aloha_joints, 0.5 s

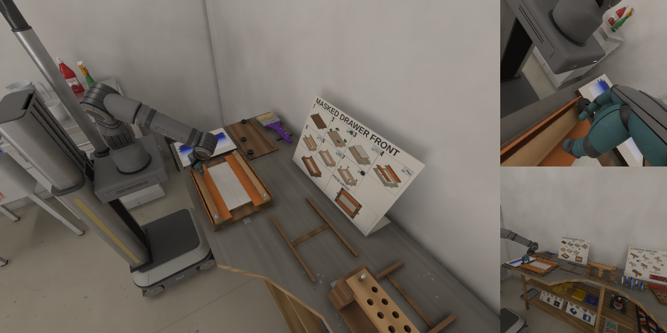R joints 85 34 45 101 -2 84 -143, 295 -214 63, 1 0 -100, -25 97 0, 21, tips 12 14 105, 12 58 104, 5 36 62. Torso joints 513. Base. Camera 227 -887 703, 28 65 -71, 89 -45 -5
[1.490, 0.594, 0.788, 1.765, -0.038, 1.475, -2.493, 0.26, 0.012, 0.014, 0.105, 0.012, 0.058, 0.104, 0.005, 0.036, 0.062, 0.513, 0.000, 0.000, 0.000]

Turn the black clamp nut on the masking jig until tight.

[1.488, 0.544, 0.812, 1.849, -0.003, 1.430, -2.477, 0.29, 0.013, 0.013, 0.105, 0.013, 0.065, 0.106, 0.005, 0.036, 0.062, 0.512, 0.000, 0.000, 0.000]
